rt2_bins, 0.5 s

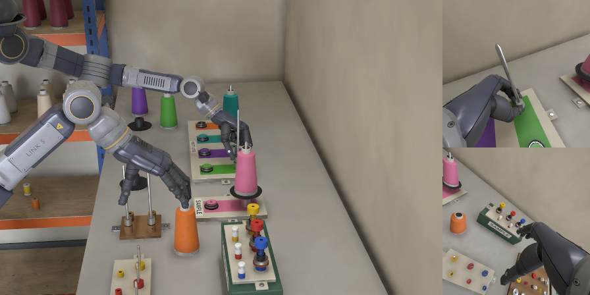R 478 -405 1087, 0 0 -100, 100 -1 0, 96, tips 15 -12 123, 21 106 124, 4 106 125, -13 107 122, -28 104 102. L 698 183 892, 3 -41 -91, -100 0 -4, 10, tips 15 -34 124, 23 -61 126, 6 -59 125, -10 -43 56, -22 -42 51. Base. Camera 530 -1515 1693, 6 91 -41, 100 -8 -1

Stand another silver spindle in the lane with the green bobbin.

0 128 128 128 128 128 128 0 128 128 128 128 128 128 128 128 128 128 128 128 128 128 128 128 128 126 128 128 128 214 126 145 133 129 115 131 127 119 131 128 128 128 128 128 128 128 128 128
